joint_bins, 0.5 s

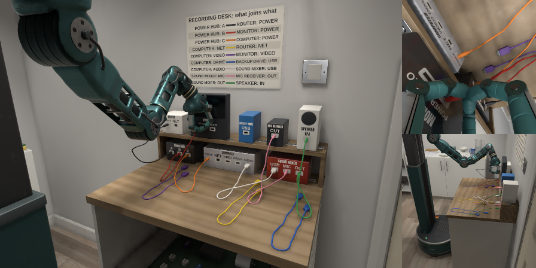R joints -9 42 85 -37 -97 -126, 634 19 166, 17 1 -99, -54 84 -9, 0, tips 0 -9 136, 4 2 132, -8 5 136. Torso joints 651. Base. Camera -258 -480 430, 85 46 -26, 47 -88 -2

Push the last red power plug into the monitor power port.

128 131 120 128 131 130 30 128 128 128 128 128 128 128 128 128 128 128 128 128
